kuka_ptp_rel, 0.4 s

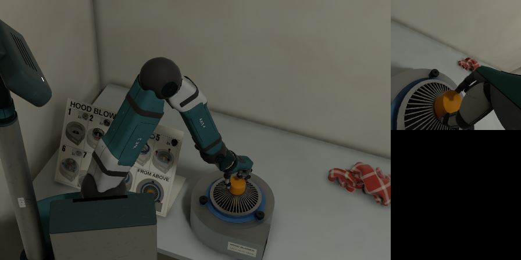R joints 68 22 136 -16 0, 240 -405 186, 0 0 -100, 38 -93 0, 32, tips 15 14 125, 13 78 125, 6 45 62. Torso joints 727. Base. Camera -963 -46 1569, 72 -13 -68, -14 -99 4

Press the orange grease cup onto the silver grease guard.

PTP_REL {A1 -0.01, A2 0.01, A3 -0.05, A4 0.05, A5 0.01}
GRIP(55.4)
SET_thumb({thumb_x 0.0, thumb_y -15.1, thumb_z 0.0})
SET_index({index_x 0.8, index_y 14.2, index_z 0.2})
SET_middle({middle_x 0.0, middle_y -1.0, middle_z 6.1})
